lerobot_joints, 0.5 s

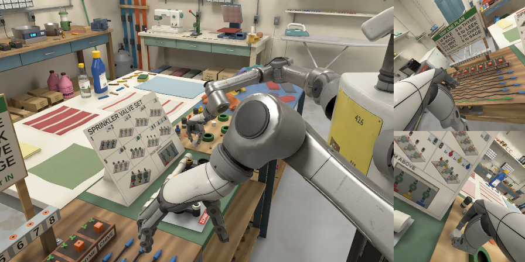R joints 9 85 -21 106 -133 62 -113, 518 -529 878, 0 0 -100, 82 -57 0, 8, tips 16 33 134, 17 67 136, 7 47 75, -11 44 66. L joints 56 86 -31 133 75 -84 61, 560 333 1179, 0 0 -100, -100 0 0, 104, tips 9 10 133, 25 -112 135, 7 -113 135, -11 -113 131. Torso joints 732. Base. Camera 560 716 1567, -4 -89 -46, -100 4 1
{"right_j1.pos": 9.3, "right_j2.pos": 84.6, "right_j3.pos": -20.5, "right_j4.pos": 106.4, "right_j5.pos": -132.7, "right_j6.pos": 62.0, "right_j7.pos": -112.5, "right_grip.pos": 8, "right_thumb_x.pos": 15.6, "right_thumb_y.pos": 32.8, "right_thumb_z.pos": 134.0, "right_index_x.pos": 16.8, "right_index_y.pos": 67.2, "right_index_z.pos": 135.6, "right_middle_x.pos": 6.9, "right_middle_y.pos": 47.2, "right_middle_z.pos": 75.2, "right_ring_x.pos": -10.8, "right_ring_y.pos": 44.0, "right_ring_z.pos": 66.5, "left_j1.pos": 55.9, "left_j2.pos": 85.8, "left_j3.pos": -31.4, "left_j4.pos": 132.7, "left_j5.pos": 75.4, "left_j6.pos": -84.4, "left_j7.pos": 61.1, "left_grip.pos": 100, "left_thumb_x.pos": 8.8, "left_thumb_y.pos": 9.9, "left_thumb_z.pos": 133.1, "left_index_x.pos": 24.9, "left_index_y.pos": -112.5, "left_index_z.pos": 134.8, "left_middle_x.pos": 6.5, "left_middle_y.pos": -112.6, "left_middle_z.pos": 135.3, "left_ring_x.pos": -11.3, "left_ring_y.pos": -113.2, "left_ring_z.pos": 131.3, "t1.pos": 731.7, "forward.pos": 0.0, "left.pos": 0.0, "turn_left.pos": 0.0}

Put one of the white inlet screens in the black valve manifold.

{"right_j1.pos": 10.3, "right_j2.pos": 87.3, "right_j3.pos": -19.3, "right_j4.pos": 108.2, "right_j5.pos": -129.5, "right_j6.pos": 63.8, "right_j7.pos": -112.4, "right_grip.pos": 0, "right_thumb_x.pos": 16.6, "right_thumb_y.pos": 44.6, "right_thumb_z.pos": 130.7, "right_index_x.pos": 18.6, "right_index_y.pos": 54.5, "right_index_z.pos": 132.0, "right_middle_x.pos": 7.0, "right_middle_y.pos": 47.3, "right_middle_z.pos": 69.4, "right_ring_x.pos": -10.8, "right_ring_y.pos": 45.8, "right_ring_z.pos": 60.7, "left_j1.pos": 55.9, "left_j2.pos": 85.9, "left_j3.pos": -31.3, "left_j4.pos": 132.7, "left_j5.pos": 75.4, "left_j6.pos": -84.3, "left_j7.pos": 61.1, "left_grip.pos": 100, "left_thumb_x.pos": 8.8, "left_thumb_y.pos": 9.9, "left_thumb_z.pos": 133.1, "left_index_x.pos": 24.9, "left_index_y.pos": -112.5, "left_index_z.pos": 134.8, "left_middle_x.pos": 6.5, "left_middle_y.pos": -112.5, "left_middle_z.pos": 135.3, "left_ring_x.pos": -11.3, "left_ring_y.pos": -113.2, "left_ring_z.pos": 131.3, "t1.pos": 731.8, "forward.pos": 0.0, "left.pos": 0.0, "turn_left.pos": 0.0}
